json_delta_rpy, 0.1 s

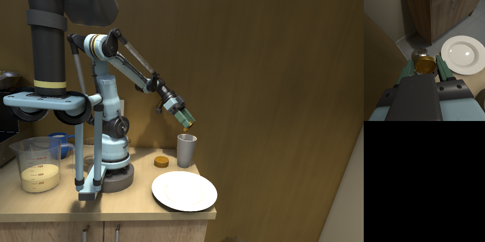R 289 134 202, 66 -39 -64, -50 -86 0, 58. Camera 100 -675 434, 18 95 -27, 98 -16 13

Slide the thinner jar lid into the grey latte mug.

{"arm": {"position": {"x": -0.1, "y": -0.5, "z": -3.5}, "grip": 0.55}}
